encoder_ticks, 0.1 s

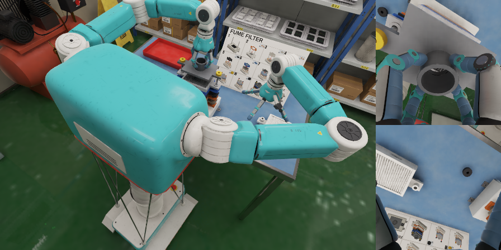R joints 67 73 -56 114 93 -93 -24, 419 -309 200, 0 1 -100, 18 98 1, 126, tips 0 -104 100, 104 0 101, 0 102 103, -104 0 101. L joints 96 26 -65 88 -83 99 73, 420 4 272, -1 0 -100, 99 -16 -1, 43, tips 0 27 122, 28 0 122, 0 -29 123, -28 0 122. Torso joints 457. Base. Camera -266 -366 836, 53 31 -79, 57 -82 6
2807,2877,1411,3344,3105,988,1770,126,0,-104,100,104,0,101,0,102,103,-104,0,101,3139,2340,1312,3050,1103,3175,2884,43,0,27,122,28,0,122,0,-29,123,-28,0,122,457,0,0,2048

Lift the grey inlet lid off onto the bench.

2811,2874,1412,3345,3108,985,1774,126,0,-102,102,100,0,103,0,101,102,-100,0,104,3137,2346,1314,3056,1104,3175,2885,28,0,13,116,6,0,112,0,-6,112,-6,0,112,457,0,0,2048
